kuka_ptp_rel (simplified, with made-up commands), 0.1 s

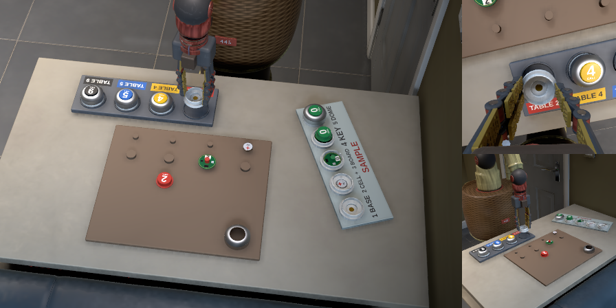R joints 4 5 44 106 0 25 3, 462 -27 83, -1 0 -100, -11 -99 0, 48. Torso joints 252. Base. Camera 1612 243 1426, -59 -9 -80, -18 98 2

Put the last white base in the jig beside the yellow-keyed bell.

PTP_REL {A1 -0.03, A2 -0.01, A3 0.07, A4 0.03, A5 0.00, A6 -0.12, A7 0.04}
GRIP(41.0)
